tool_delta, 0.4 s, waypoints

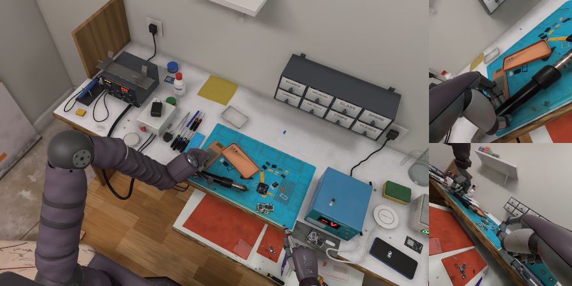R 321 1120 304, -3 81 58, -5 -58 81, 0, tips 35 89 106, 29 117 140, 6 32 67, -9 29 61, -21 30 56. L 5 1125 597, -2 100 4, -40 3 -92, 24, tips 16 -21 140, 21 -60 140, 4 -59 140, -13 -59 135, -28 -57 121. Camera 1932, 5 84 54, 100 -6 0

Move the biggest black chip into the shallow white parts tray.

R500500500501500500500t500500500m500499501r500500500l500500501 L500500502499499500510t500506500i500494500m500494500r500495500l500494500
